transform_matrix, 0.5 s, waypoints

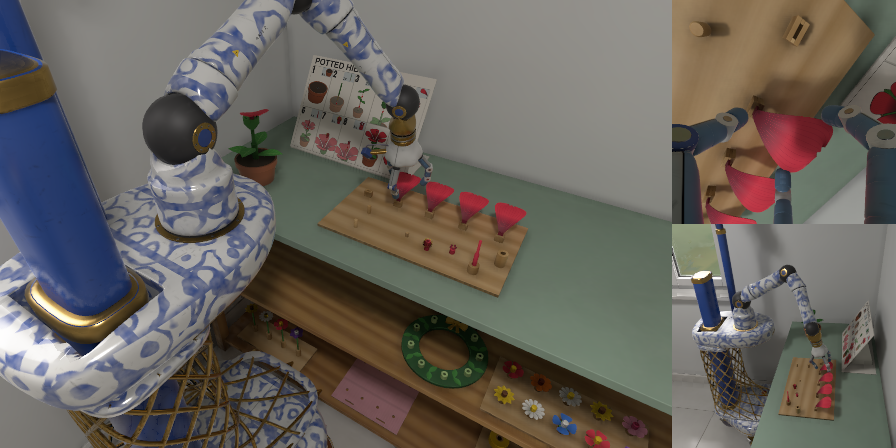R 568 -184 70, 27 1 -96, 96 1 27, 81, tips 0 -47 146, 43 24 147, -43 23 147. Camera -336 -548 669, 67 43 -61, 54 -84 0
matrix: -0.011 0.962 0.272 0.568 1.000 0.008 0.010 -0.184 0.007 0.272 -0.962 0.070; gripper: 0.081; thumb: 0.000 -0.047 0.146; index: 0.043 0.024 0.147; middle: -0.043 0.023 0.147

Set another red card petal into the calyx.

matrix: -0.011 0.962 0.271 0.567 1.000 0.009 0.010 -0.183 0.007 0.271 -0.963 0.108; gripper: 0.066; index: 0.040 0.023 0.147; middle: -0.040 0.023 0.147
